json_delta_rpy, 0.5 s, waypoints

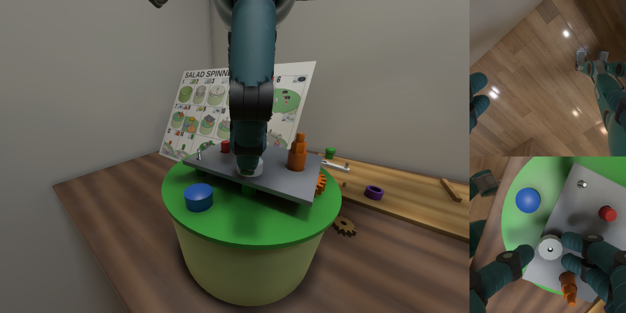R 325 -66 168, -1 1 -100, 95 -32 -1, 25, tips 0 -21 145, 12 20 146, -12 20 147. L 233 419 302, 1 0 -100, -1 -100 0, 112, tips 0 65 146, 12 -64 147, -12 -64 147. Base. Head -14 24. Camera 198 -22 217, 89 -22 -41, -24 -97 0

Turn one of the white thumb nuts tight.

{"right": {"position": {"x": 0.0, "y": -3.8, "z": 0.0}, "rotation": {"roll": 0.4, "pitch": -0.2, "yaw": 30.3}, "grip": 0.20, "thumb": {"thumb_x": 0.0, "thumb_y": -0.5, "thumb_z": 0.0}, "index": {"index_x": 0.0, "index_y": -0.4, "index_z": 0.1}, "middle": {"middle_x": 0.0, "middle_y": 1.2, "middle_z": 0.0}}, "left": {"position": {"x": -0.2, "y": -0.1, "z": 0.1}, "thumb": {"thumb_x": 0.0, "thumb_y": 0.9, "thumb_z": 0.2}, "index": {"index_x": 0.0, "index_y": -0.4, "index_z": 0.2}, "middle": {"middle_x": 0.0, "middle_y": -0.4, "middle_z": 0.1}}, "base": {"forward": -0.1, "left": 0.0, "turn_left": 0.0}}
